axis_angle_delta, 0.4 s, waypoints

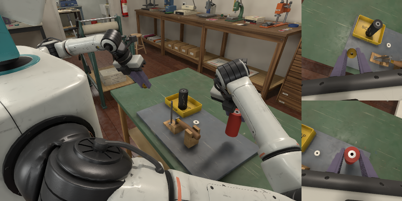R 589 -269 150, 57 -3 -82, -5 -100 0, 43. L 538 125 171, 49 -12 -86, 13 -97 20, 29. Base. Camera 15 -374 550, 62 56 -54, 65 -76 -4

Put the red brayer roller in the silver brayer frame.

right position: -0.7 3.2 8.7; rotation: 0.02 0.02 1.00 3.6; gripper: 3.3
left position: 0.0 0.0 0.0; gripper: 0.0
base: 0.0 0.0 0.0
